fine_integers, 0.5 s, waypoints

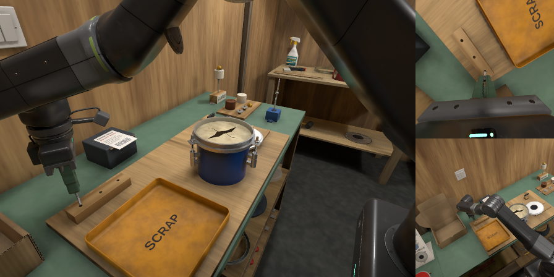R 706 258 904, 0 0 -100, -90 44 0, 4. Base. Camera 269 395 1230, 48 -72 -49, -82 -57 2
70615,25753,90381,16585,-26650,-26,450,0,0,0

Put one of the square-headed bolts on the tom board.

70637,25812,89128,16584,-26651,-21,0,-1,-3,0
